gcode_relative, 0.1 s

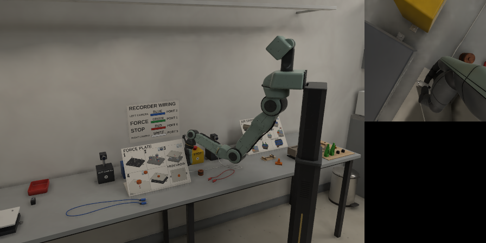R 725 -21 878, 61 58 -54, -40 -36 -84, 1, tips 22 40 128, 25 67 130, 8 54 75, -14 51 68. Base. Camera -137 1479 1707, 45 -85 -28, -88 -46 -3

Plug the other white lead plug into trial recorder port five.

G91 G1 X5.8 Y-4.9 Z-4.9 A0.1 B0.3 C-0.2 S0.0
